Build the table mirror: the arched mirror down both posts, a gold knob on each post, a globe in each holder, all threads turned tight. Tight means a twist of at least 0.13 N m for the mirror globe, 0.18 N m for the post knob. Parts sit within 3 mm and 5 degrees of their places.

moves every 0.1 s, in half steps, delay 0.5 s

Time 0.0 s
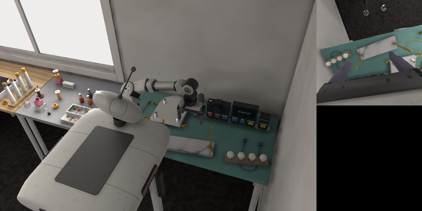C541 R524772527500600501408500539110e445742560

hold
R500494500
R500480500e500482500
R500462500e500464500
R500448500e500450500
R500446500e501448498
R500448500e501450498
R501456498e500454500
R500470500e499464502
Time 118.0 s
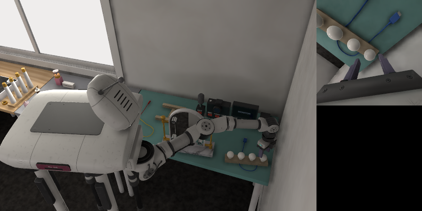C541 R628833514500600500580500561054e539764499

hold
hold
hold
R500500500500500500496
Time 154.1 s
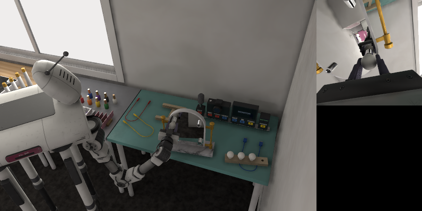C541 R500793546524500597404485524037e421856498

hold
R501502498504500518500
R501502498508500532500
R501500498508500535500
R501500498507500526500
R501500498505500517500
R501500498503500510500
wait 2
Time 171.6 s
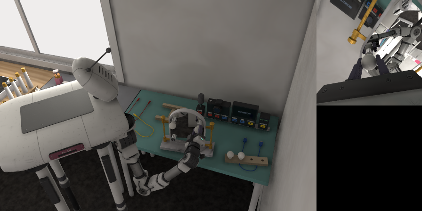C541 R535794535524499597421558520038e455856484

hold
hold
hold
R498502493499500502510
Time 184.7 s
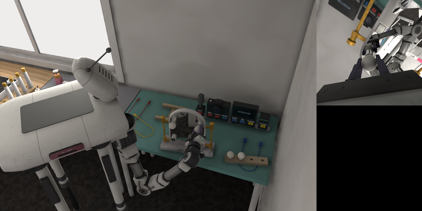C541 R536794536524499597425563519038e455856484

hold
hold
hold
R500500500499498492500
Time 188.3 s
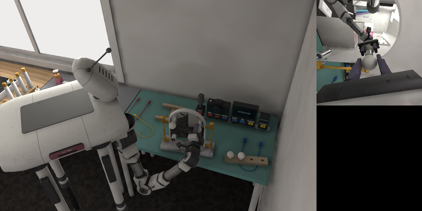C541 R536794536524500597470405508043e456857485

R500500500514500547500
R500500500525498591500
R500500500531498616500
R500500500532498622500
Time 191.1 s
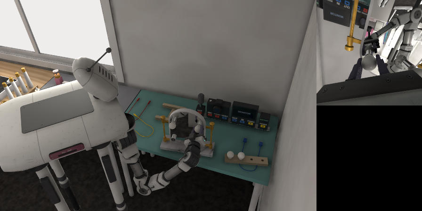C541 R536794536524500597413544522038e456856485

R500500500500500503512
hold
hold
hold
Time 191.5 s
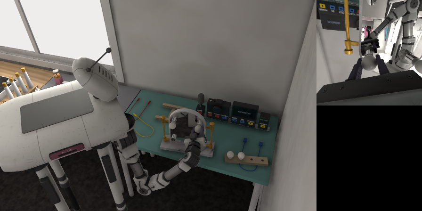C541 R536794536524500597408531522038e456856484

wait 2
R500500497
R494500478498500499500
R492502455495500496504
R499508443486496489500e512488456
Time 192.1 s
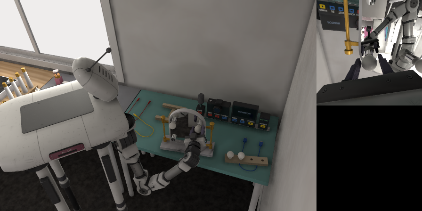C541 R536794536524500597407530522050e456856484

R513516444472492478500
R538530458455484467500
R561540477442478457500
R582550493433470453500
R594554503430466450500
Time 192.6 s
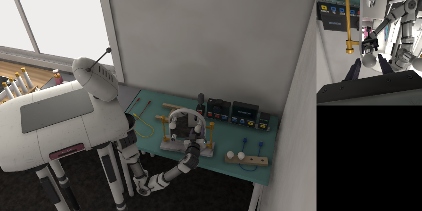C541 R535794532524501597408531522050e455856484

R600556505431460448500
R600558502433456450500
R596556497435450454500
R593554494434446458500
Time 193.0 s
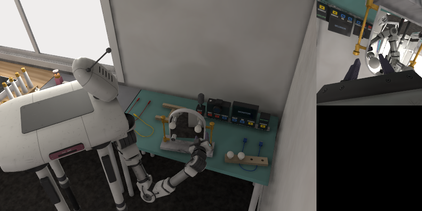C541 R541800523516523596415553502054e466849467

R593548492436444462500
R593544492436442465500
R591540490437440471500
R587538490436440478500
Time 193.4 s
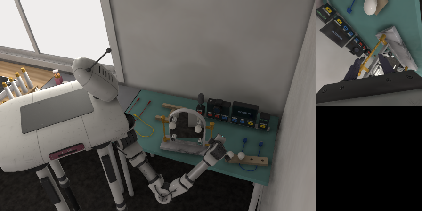C541 R560810524507561579444568453054e487830455

R574538490443444486500
R560540491451450492500
R539536492464464497500
R522528497476476499500
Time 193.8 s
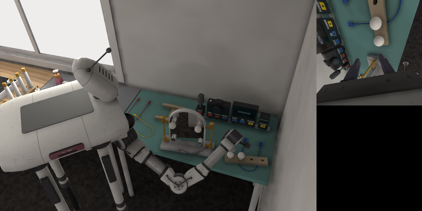C541 R579820522501588548488548413054e506808456

R508518499
hold
hold
hold
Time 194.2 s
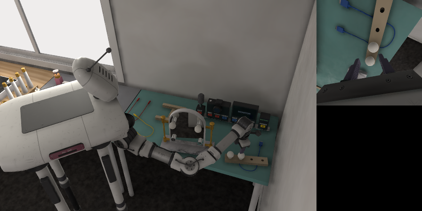C541 R594827520500599511528511405054e519790467

hold
R501516498
R502534497
R501548496
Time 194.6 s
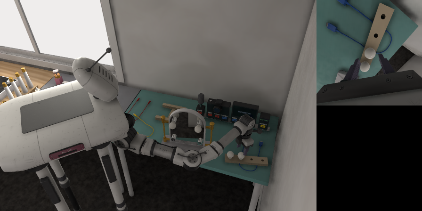C541 R597830519500600500538500408054e521788472

R500550497
R500546500
R500542500
R500532500
R501520498
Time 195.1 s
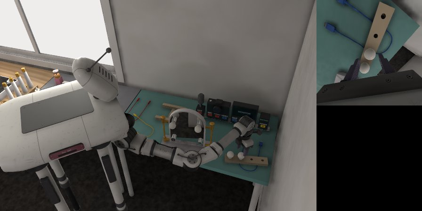C541 R597834519500600500538500407054e520790472

R500510500
hold
hold
R500500500500500500496
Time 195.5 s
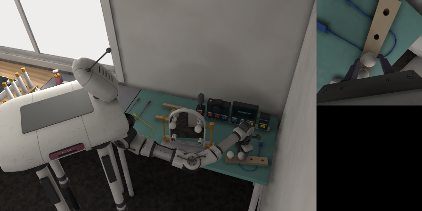C541 R597842518500600500538501407054e520793472

hold
hold
hold
R500498500500500500496
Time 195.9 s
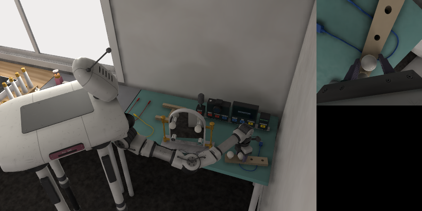C541 R597845518500600500538500407054e519795472

hold
R500500500500500500496
hold
R500500500500500500496
hold
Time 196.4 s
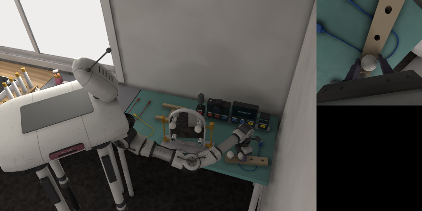C541 R597845518500600500538500407046e519795472

R500500500500500500496
hold
R500500500500500500496
hold
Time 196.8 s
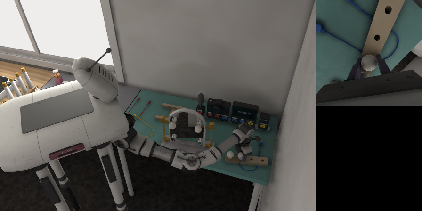C541 R597845518500600500538500407038e519795472

hold
R500476500
R500450500
R501426498e507472498
R500424500
R500436500
R500454500
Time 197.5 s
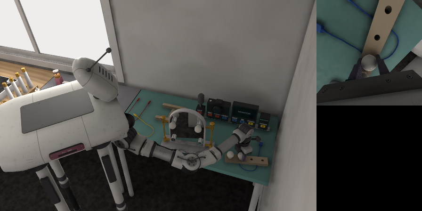C541 R597845518500600500538500407038e519794472

R500478500
R500492500
hold
hold
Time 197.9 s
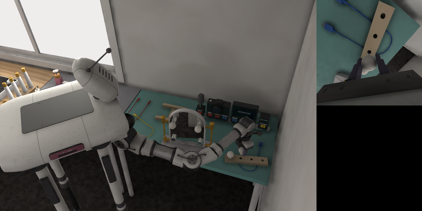C541 R597830518500600500538500407038e521788471

B496501496
B486502483
B471503464
B458505447
B450507437
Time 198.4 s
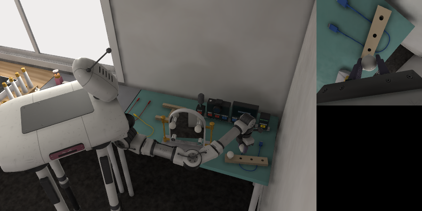C541 R597827518500600500538500407038e521787471

B449508435
B453507441
B463505453
B477502470
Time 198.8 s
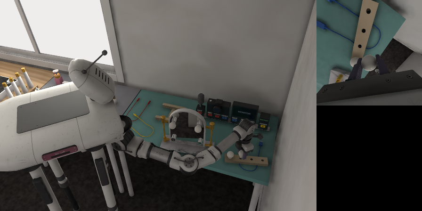C541 R591827498500600500530500405038e511786457

B491501488
hold
hold
hold
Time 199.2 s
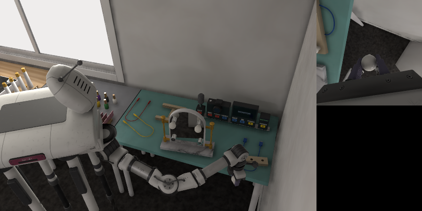C541 R573827459500600501514501401038e487787432

hold
hold
hold
hold
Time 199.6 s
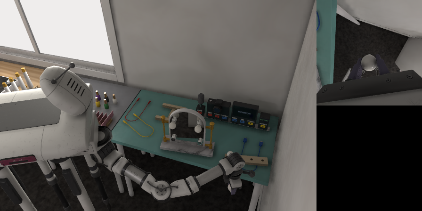C541 R570827455500600501512501401038e484787429

R494502518513474490500
R486508540527446478500
R475512561538424468500
R468512577541416461500
R464512588543412452500
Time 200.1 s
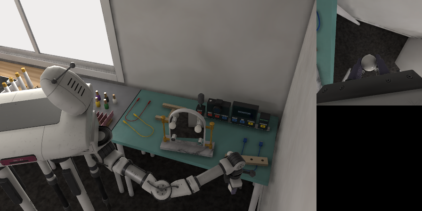C541 R570827455500600500512500401038e485787429

R461512592542414447500
R458510592539416437500e434606507
R457508591537420430500
R454504588533426422500
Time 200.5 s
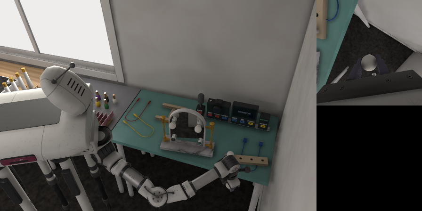C541 R567829463511597521549513414038e475797422

R450502586530432417500
R445502584528438410500
R439502584527444404500
R436502585528454400500
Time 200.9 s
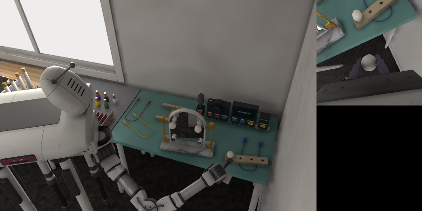C541 R559832481522579557592503460038e462817422

R438500586528462400500
R447500583526472406500
R459498575521482418500
R475500554516490441500
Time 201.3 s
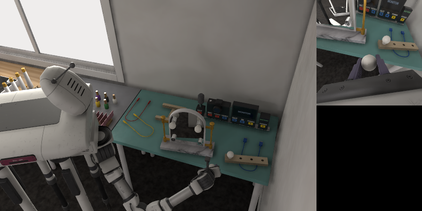C541 R550832497527553580591459496038e451832428

R487500536508494463500
R495500516504498482500
hold
R500500500500500500500
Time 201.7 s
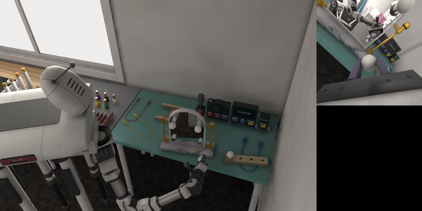C541 R538832513526516595546411503038e436850447

hold
hold
hold
hold
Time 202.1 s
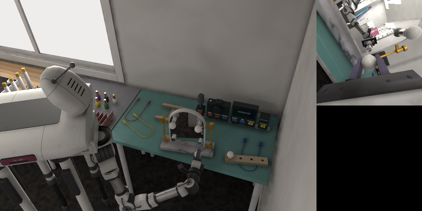C541 R534832522524500597517402496038e432854456

hold
hold
R503500500
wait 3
R503500515
R507500531
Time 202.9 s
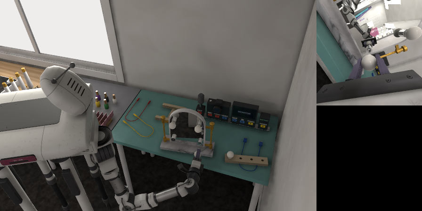C541 R534832522524500597517402496038e433854456

R509502543
R511502541501500498500
R510500539
R508498532
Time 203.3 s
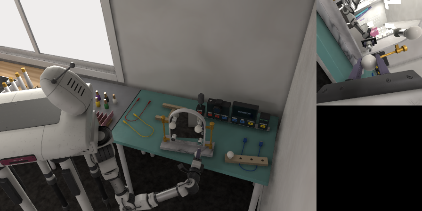C541 R535832522524500597517402496038e433854455

R506498525
R503500515
R504500511502502501500
R503500510504502508500
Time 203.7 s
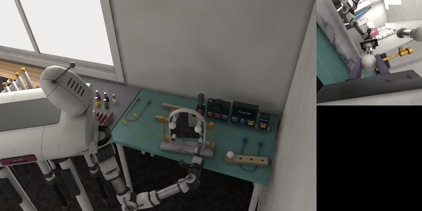C541 R536832530524500597517401496038e435853456

R504500508513500545500
R504500508523500587500
R504500508531498613500
R505500507533498620500
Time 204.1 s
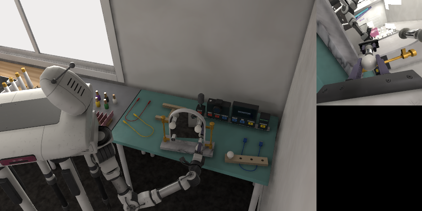C541 R537832534524500597517401496038e437853456

R505500507533498620500
R505500507533500620500
R507498508533500620500
R507498508532500622500
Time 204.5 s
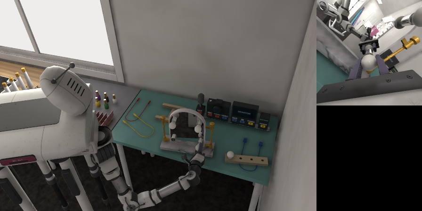C541 R537832534524500597552416487038e437853456

R507498508532498622500e509492482
R506498505533500620500e508492481
R506498505533500620500
R506500505533500620500
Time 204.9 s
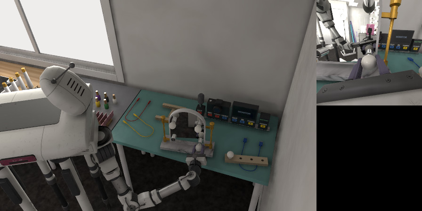C541 R537832534524499597596484477038e437852455

R506500505533498620500
R506500505533498620500
R506500505533498620500
R506500505532500622500
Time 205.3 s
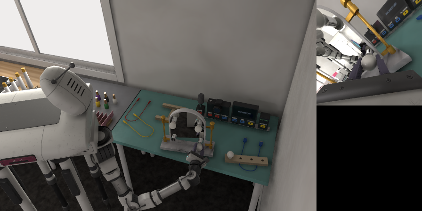C541 R537832535524499597575563482038e438851452

R506502505532498622500
R505502504533498620500
R505502504533498620500
R505502504530498620500
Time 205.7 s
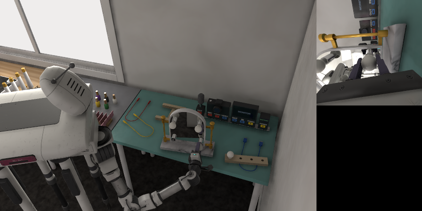C541 R537832535524499597494600503038e439850448

R503502505532498622500
R503502505532498622500
R503502505532498622500
R502502504531496616500e520472468
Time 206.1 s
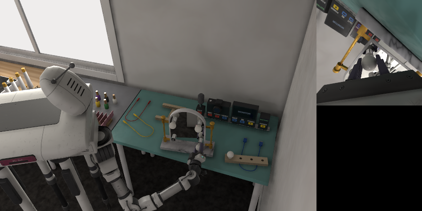C541 R537832535524498597424562520038e440847443

R500502500526496594500
R500502497518496565500
R499502494508498535500
R498502496504498514500
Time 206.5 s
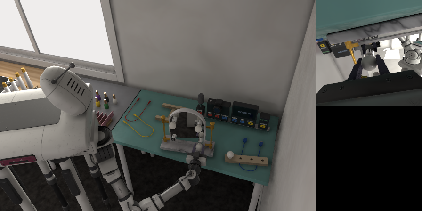C541 R537832535525499597404492525038e442844438

hold
hold
R498502496500498500510
R498502496500498500509
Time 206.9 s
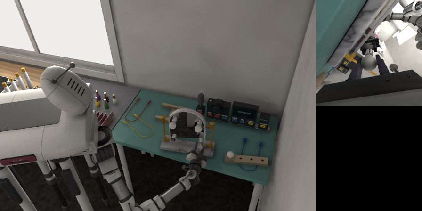C541 R538832535525500597425437519038e445838432

hold
R498500496502500501500
R501498498498500493500
R500498500487500455500
R500500500476502410500e486528534
R499500502470502383500
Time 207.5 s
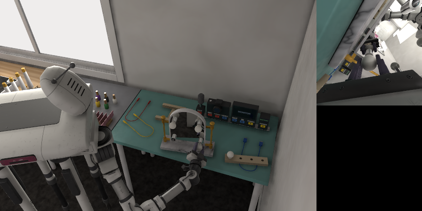C541 R538832535525500597426436519042e445838431

R502500501467502377500
R502500501467502377500
R502500501467502377500
R499500502467502377500
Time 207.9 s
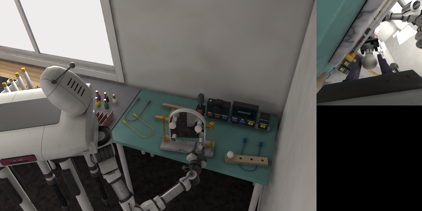C541 R537832534524500597415452521047e444841434

R500500500467502377500
R500500500467502377500
R500500500467502377500
R499500502468502378500
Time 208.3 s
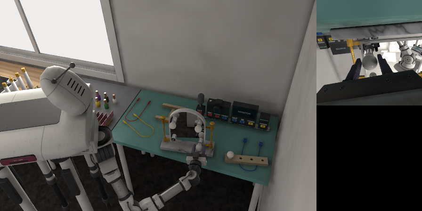C541 R538832534524499597409536523047e441846441

R500500500468502378500
R501500498467502377500
R500502500467502377500
R499500502467502377500
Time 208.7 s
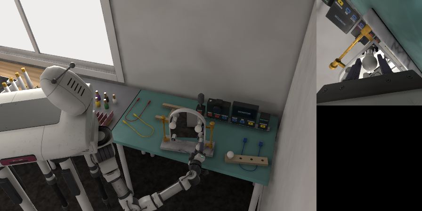C541 R538832534524500597459591511047e440848445

R500500500467502377500
R500500500467502377500
R500500500467502377500
R500500500467502377500
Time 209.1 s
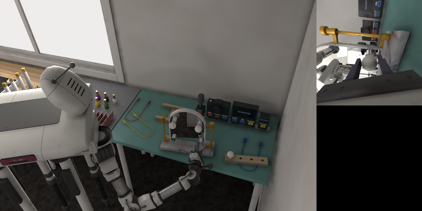C541 R538832534524500597550586488047e439851450

R500500500467502377500
R500500500467500377500
R500500500467500377500
R501500498467502377500
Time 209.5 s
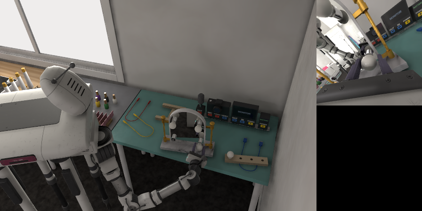C541 R537832535524500597594527477047e438852453

R500502500469502384496
R500500500479502423500
hold
R500500500499500494500
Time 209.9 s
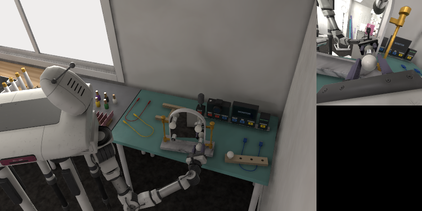C541 R538832535524500597573435481047e438853456

R500500500500500500496
hold
R500500500500500500496
hold
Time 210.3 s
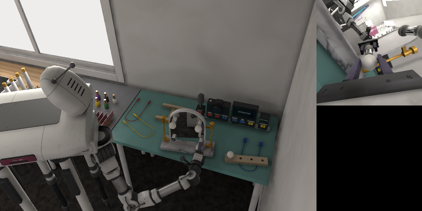C541 R537832535525500597519402495047e437853457

R500502500502498507500
R500502500513498548500
R500500500525498591496
R502500501531498619500
